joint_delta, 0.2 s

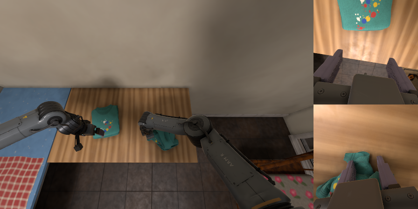R joints 59 -10 -120 52 -54 -10 45, 386 55 20, -2 0 -100, 93 37 -2, 46. L joints 76 71 -102 118 -70 -16 134, 351 359 231, 0 0 -100, 0 -100 0, 94. Torso joints 755. Base. Head 0 66. Camera 220 0 925, 41 0 -91, 0 -100 0

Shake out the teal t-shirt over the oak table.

R497504496506513489499497 L501501500501499500500500 B500500500
